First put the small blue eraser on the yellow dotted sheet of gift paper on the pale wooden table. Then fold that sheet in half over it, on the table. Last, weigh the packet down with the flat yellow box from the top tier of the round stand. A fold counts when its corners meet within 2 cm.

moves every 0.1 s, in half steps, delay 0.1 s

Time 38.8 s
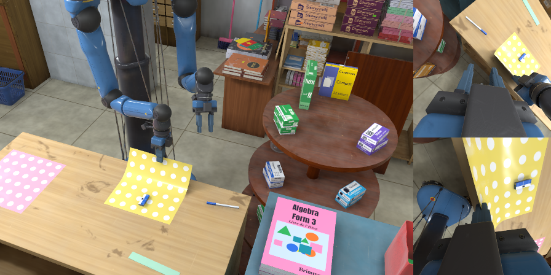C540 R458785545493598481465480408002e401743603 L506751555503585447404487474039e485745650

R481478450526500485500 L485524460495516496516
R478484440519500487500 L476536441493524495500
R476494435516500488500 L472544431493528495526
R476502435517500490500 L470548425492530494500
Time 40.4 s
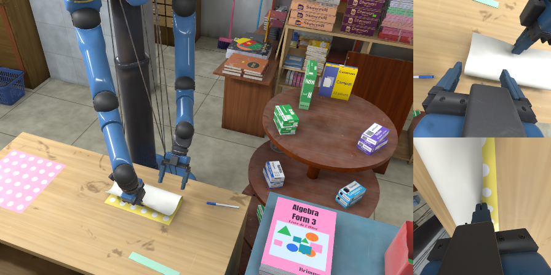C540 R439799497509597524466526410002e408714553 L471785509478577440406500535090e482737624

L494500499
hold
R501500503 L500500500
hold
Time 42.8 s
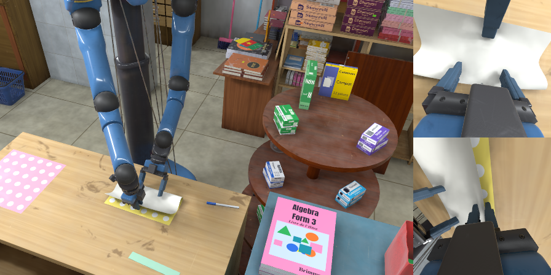C540 R439801496507598519466520408016e408716555 L448804517475576440408500539090e476738628

R486488472484506506500
R472482479482504507500
R462474492479502508500
R455468508479502508500 L501498503
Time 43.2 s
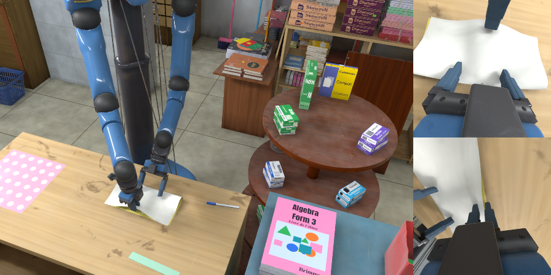C540 R436798492504600509463510408016e406721559 L448804516475576440408500539090e476738628

R450464528479502508500 L501476503
R448466543479502508500 L503454497500500500490
R457478564475500511500 L521440487500500500490
R466490581472500514500 L545438476500500500460
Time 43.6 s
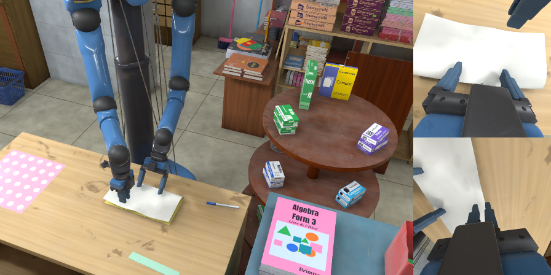C540 R425790497498600492461492408016e399735577 L448799516475577441408500539090e476739629

R479502591470500513500 L570458465500500500460
R489514594470500513500 L588486458500500500460
R494528583475500513500 L592512460500500500460
R496538568478500510500 L583524465500500500470
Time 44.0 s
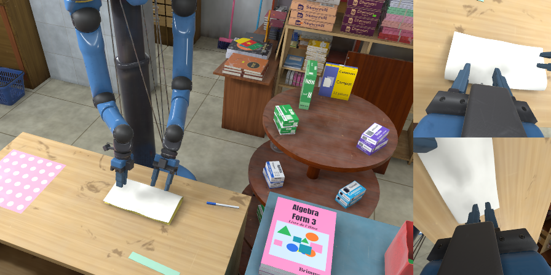C540 R420790516488595470463468413016e391745604 L463790509475577441408500539046e480737623

R500548546487500505500 L554540482
R503552523 L523552502
R503548512 L509552510
R503540508 L502544510
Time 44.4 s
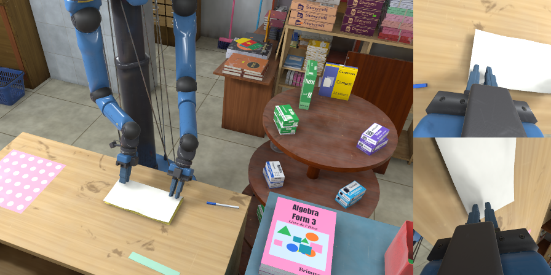C540 R420798526483590460465457417016e385746616 L475797505474577441408499539016e485733617

R502524505 L501526507
hold
hold
hold
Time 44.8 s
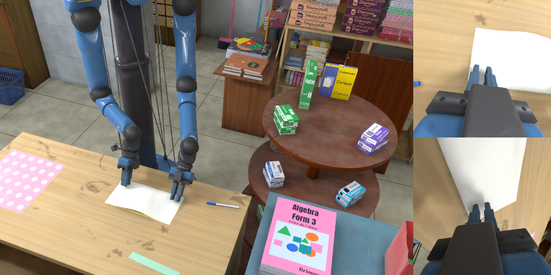C540 R421804528484590460465457417014e385746616 L476804506475576440408500539016e485733616

hold
hold
R499478502500500500500 L499476502
R497444503498502499508 L501442503500500500500
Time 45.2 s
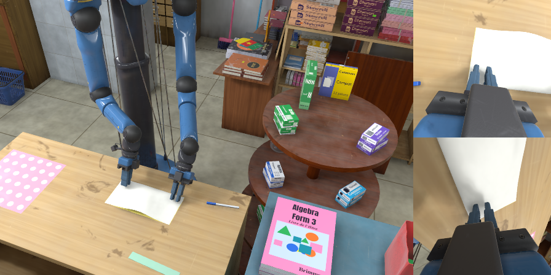C540 R421804528483590460465457417015e385746616 L476804506475576441408500539016e485733616

R487418505496510494500 L507412503500498500500
R472412514496518489515 L515400511502494501504
R461426520495524487500 L526396516502490501500
R454446521496530485516 L536404522503486499506
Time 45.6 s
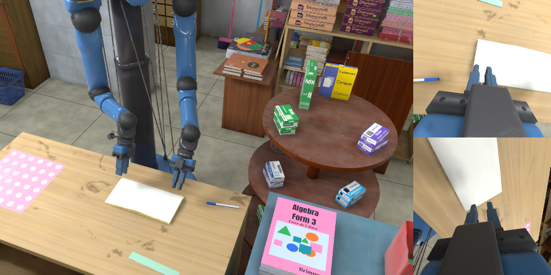C540 R417787530485590459455457422030e383746620 L478784508477577440407500536016e485736622

R449462521494532484500 L543408526504482500500
R449470521494532484508 L549410528506480501505
R452474520494532484500 L551408527504480500500
R452474520492532483508 L551408529504480500500
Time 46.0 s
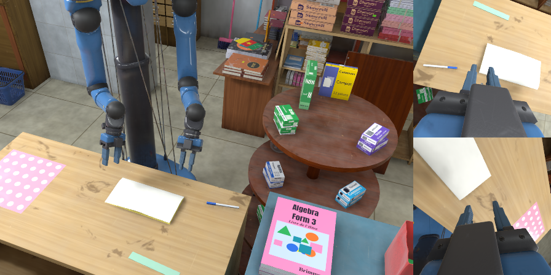C540 R406778535486590458432461438048e379745627 L488763514485578440403499523026e486738626

R454472521492530483500 L550410531507478499500
R456474520494528484504 L551408529505478498505
R465482515496522489500 L551408529504480500500
R475488511497516492500 L552410530506480501503
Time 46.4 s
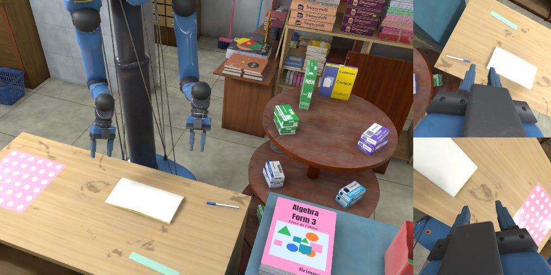C540 R396773539488589456416468457060e377744636 L499743520495581441400499507031e489736623

R489494506 L552410530506480501500
R497498501500502500500 L557412529504478500504
L561414529501478498500
L568418530495478498503
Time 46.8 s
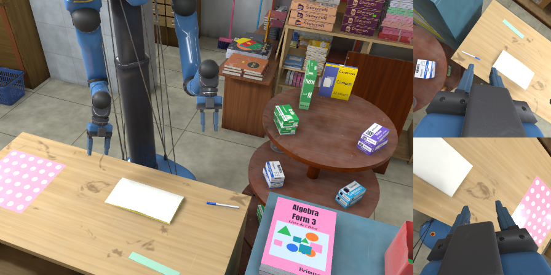C540 R393771540488589456413469462060e377743639 L511724527504582443400499491038e494732616

L573422528486478496500
L578424526483478495503
L585430526483476495500
L588438528485476494503
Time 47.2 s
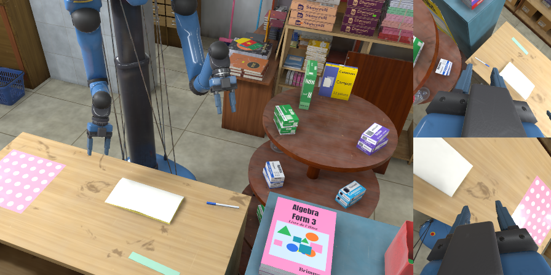C540 R393771540488589456413469462060e377743639 L528706533517576437403500474044e501728612

L593444528488478493500
L595450527492478494503
L597458528495478498500
L600464526498478499503
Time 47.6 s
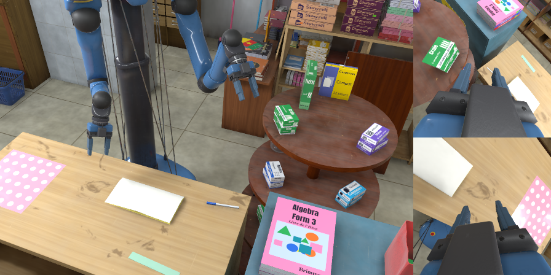C540 R393772540488589456413469462060e377743639 L549694539531569435409501458050e510724611

L602470527500478500500
L603474528502480501503
L603474528504480502500
L602474527505480502503
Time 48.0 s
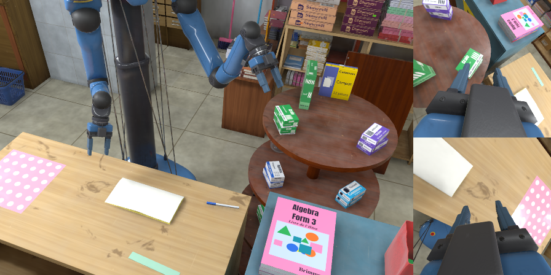C540 R393772540488589456413469462060e377743639 L569689544539570440416501446056e522717611

L602476527507480505500
L601476529508478506503
L600476531509478508500
L598478530510480511503
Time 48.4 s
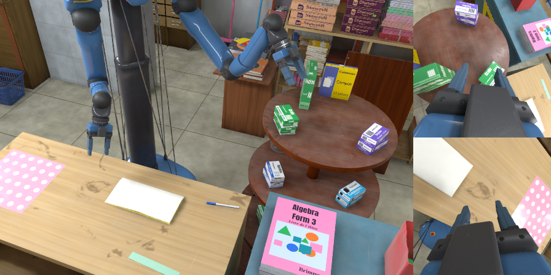C540 R393772540488589456413469462060e377743639 L595683551545575452427501432062e535706610

L598478530511480514500
L598480535511480514500
L597484543509478510500
L594488550505478504504
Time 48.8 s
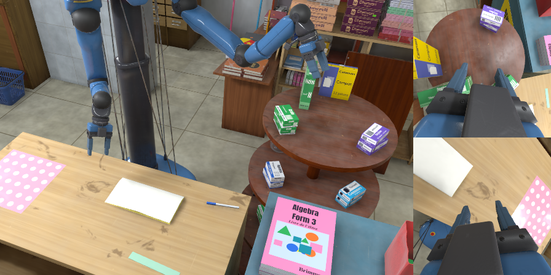C540 R393772540488589456413469462060e377743639 L618678558543584466438500421065e548690611

L587494560502478501500
L578500571500476500500
L569508581499478502500
L560516588501480503500
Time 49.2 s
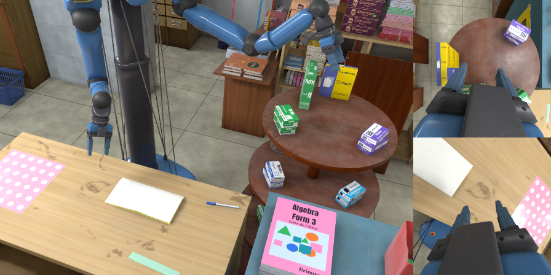C540 R393772540488589456413469462060e377743639 L637678572547585475453500412069e556680617

L547524591501480503500
L534526587501482503500
L524522570502488501500
L516514548502492501500
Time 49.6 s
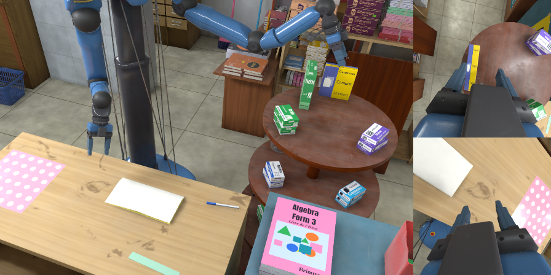C540 R393772540488589456413469462060e377743639 L646682590547586482465500406069e561681627

L507506525
L499502506
hold
hold
